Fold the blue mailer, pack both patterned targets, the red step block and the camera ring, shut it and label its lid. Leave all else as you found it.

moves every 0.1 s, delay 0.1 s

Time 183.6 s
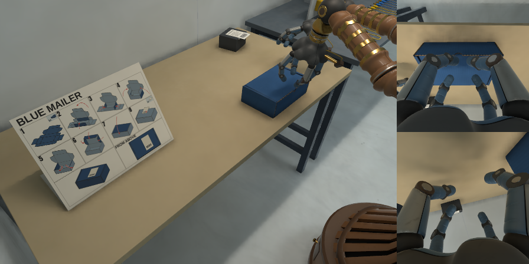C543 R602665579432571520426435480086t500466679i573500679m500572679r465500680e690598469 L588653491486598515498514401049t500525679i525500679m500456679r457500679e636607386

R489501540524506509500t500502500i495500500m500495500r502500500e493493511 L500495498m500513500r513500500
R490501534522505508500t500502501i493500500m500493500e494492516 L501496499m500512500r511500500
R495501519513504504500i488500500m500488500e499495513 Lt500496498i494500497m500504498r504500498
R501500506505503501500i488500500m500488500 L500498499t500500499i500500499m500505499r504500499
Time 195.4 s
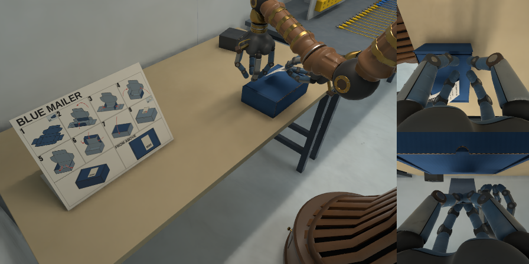C543 R583646500436543564428436472001t500490677i509500678m500511678r490501678e732607458 L547653499500600500400500501030t500525679i524500679m500475678r475500679e596602410

hold
R500508499497500497500i472497480m503478486 L511499508
R500516500494500494500 L522500517
R500517501494501494500t500515490i471497478m503477484r527502480 L526501519
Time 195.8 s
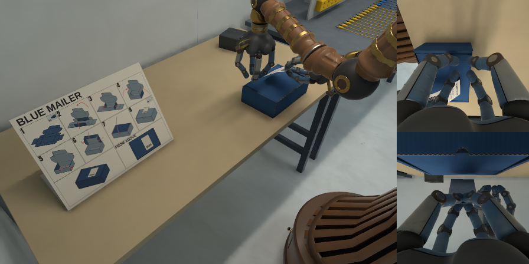C543 R583647500437546563427437473001t500490677i509500678m500511678r490501678e731608458 L549653501501600500400501501030t500525679i524500679m500475678r475500679e596602410

R500514500494500494500t500517488i468498475m503473481r530502477 L525502516
R500512499495500495500t500516489i469497477m503475483r529502479 L526503514
R501510498496500496500t500517488i468497475m503474481r530502477 L525504511
R501509498496500496500t500514491i472497480m503479486r525503482 L524506510
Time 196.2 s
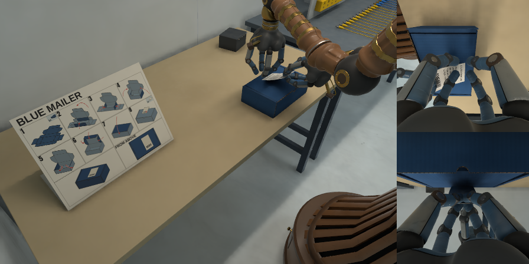C543 R583655501442556559422441479001t500490676i509500678m500511678r490501678e728608458 L560654509500600499400500501030t500525679i524500679m500475678r475500679e598601414

R501507499497500497500 L521508509
R500504499498500498500 L515511505
R500502499 L509514502
L507515500
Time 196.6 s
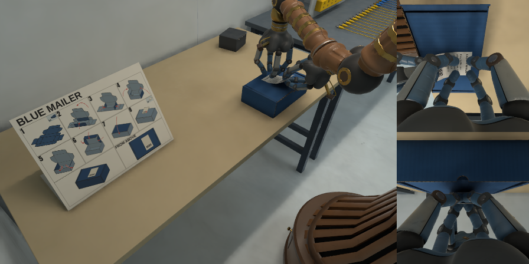C543 R583658500445561556419444481001t500490676i509500678m500511678r490501678e726609458 L569658513500600499400500501030t500525679i524500679m500475678r475500679e601601415

L506514499
L503508499
Rt500516490i469497477m503476484r529502479 Lm500498502
Rt500519487i466498473m503472481r532502475 Li503498502m500497502
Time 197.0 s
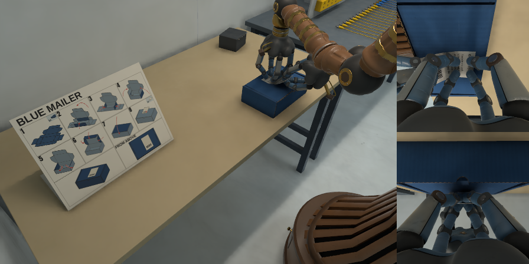C543 R583659500445561556419444482001t500490677i509500678m500511678r490501678e726609458 L571662513500600500400500501027t500525679i523501678m500477677r475500679e601602414

Rt500521485i463498470m503469478r535502472
Rt500516489i471498478m503476484r527502480 Li504498502m500496502
Rt500505497i489499494m501492495r510501494
Rt500499500i501500500m500501500r499500500 Li504498503m500495503
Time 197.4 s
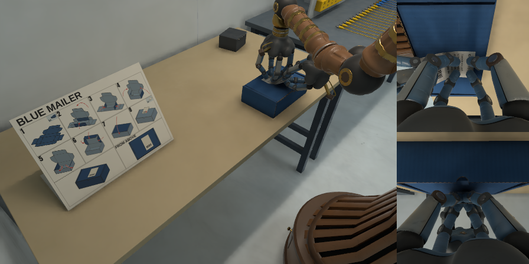C543 R583659500445562556419444482001t500490676i509500678m500511678r490501677e726609458 L571662513500600500400500501027t500525679i523501678m500478678r475500679e601602414

Rt500498500i501500500m500501500r499500500 Li505497503
Rt500498500i502500500m500502500r499500500 Lm499494503
Rt500498499i502501499m500502499r498500499 Li506498503
Rt500494500i508501500m500506500r494500500 Lt500501501m499494503
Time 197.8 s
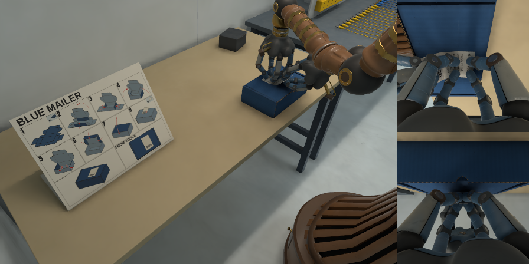C543 R583659500445561556419444481006t500488677i511499678m500513679r488501678e726609458 L571662513500600500400500501027t500524678i523500678m501477678r476500679e601602414

Rt500486501i515502500m500511500r489500500 Li506498503
Rt500484502i518502501r490500501 Li506498503m499494503
Rt500483504i519504503 L502505498
Rt500484505i519506505 Li506500502m499494502
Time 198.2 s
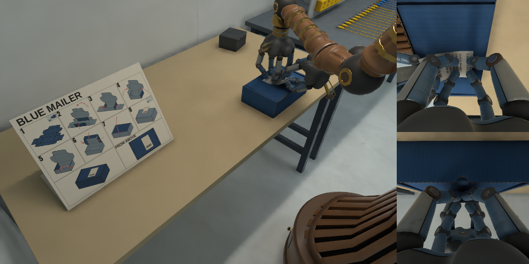C543 R583659500445561556419444482018t500483675i514496675m500520678r481501678e726609458 L571662513500600500400500501029t500524679i524499679m500476679r475500679e601602414

Rt500493502i508503502m500501500r501499500 Lm500495502
Rt500506498i491500497m500494497r508499496 Lt500502501
Rt500515494i478500491m500485492r517500491 Li503501501m501497501
Rt500515494i479499491m500485492
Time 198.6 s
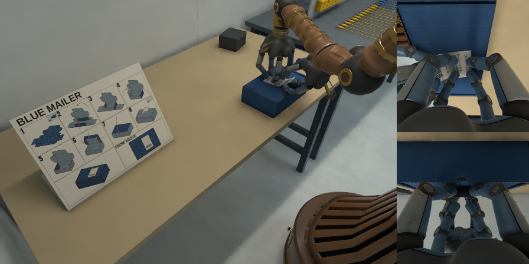C543 R583659500445561556419444481032t500469679i530501678m500521677r479500678e726609458 L571662513500600500400500501030t500524679i527498680m499474679r476500679e601602414

R501499497t500509496i488500495m500491496r508500496 Lt500503501i502501501
R507497491t500507497i491498496 Li501501501m500498501
R513495485i491497496m499496498r503501498 Li500501501
R519494481t500505498i495498498m499499500r501502500
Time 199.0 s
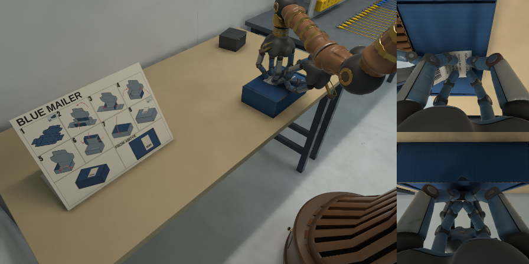C543 R584658500445561556419444482013t500477676i518502674m501510672r490499672e728609458 L571662513500600500400500501030t500524679i527500679m500474679r476500679e601601414

R523493478499500499500t500504499m499500501r500502501e519496504 Li500501501m499499501
R530493476498500498500t500500501i498499499m499501501r499502501e524494505 Lt500503501
R538493481498500497500i499499500m499501501r499501502e531490503 Li500501500m498500500
R544493501498500497500t500493503i511500505m499513505r487501505e539485503 Lm499500500
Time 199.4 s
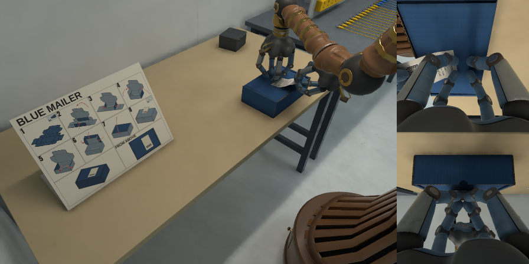C543 R594656491445563555418445482010t500482675i515500674m501512674r489499673e737606459 L571662513500600500400500501031t500525679i526500680m500474679r476500679e601602414

R547495523498500498500t500494503i513500506r487501505e544482505 Li500501500
R549496534498500498500i513500506m500510504e545480506 Lm500501500
R549496537498500498500i508500503e543478507 Lt500502502i499500500
R547496537498501498500e541475508
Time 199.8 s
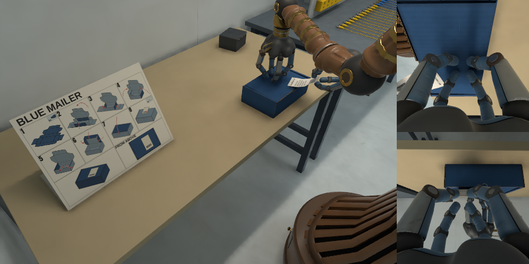C543 R615654497448567553416448484028t500476678i527500680m500523678r477500678e755599461 L571663513500600500400500501031t500525678i526500679m499474679r476500679e601602414

R546496535498501498500i501500500e538474509
R540496530499500498500i499500499 Li499500499m501501499
R531496524499500499500i497500499 Lt500504502r499500501
R518498514i497500499
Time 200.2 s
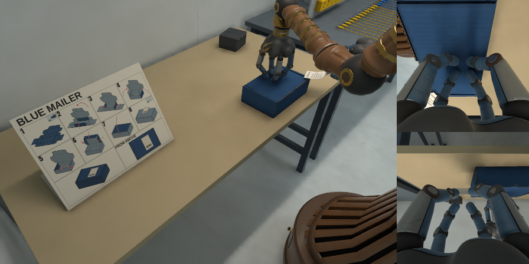C543 R635652513450570551415449486029t500475679i530500681m500524679r475500679e772588464 L571662513500600500400500500029t500524679i525500679m500475679r476500679e601602414

Ri496500499
R500500499501500499500
Ri497500499 Lr498500501
hold
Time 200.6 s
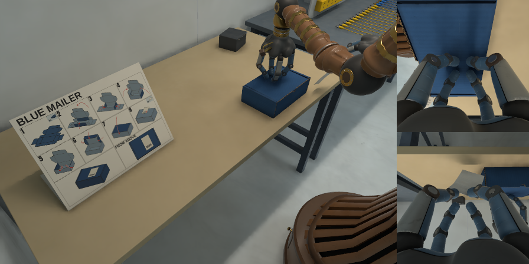C543 R640652516450571550415450486029t500475679i526500680m500524679r475500679e776585465 L571662513500600500400500500028t500524679i524500678m500476678r476500679e601602414

Ri498500499 Lt500504502
hold
Lt500505502
hold
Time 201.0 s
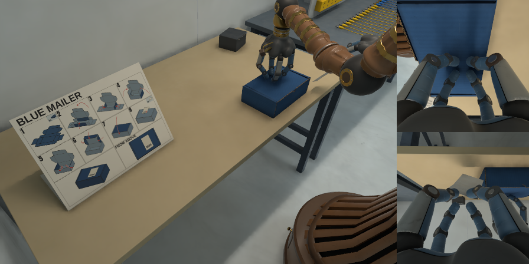C543 R640652516451571550414450486029t500475679i524500679m500524679r475500679e776585465 L571662513500600500400500500029t500524679i524500678m500476678r476500679e601602414

hold
hold
R499498500 L499503498r497500501
R494492504 L498499497
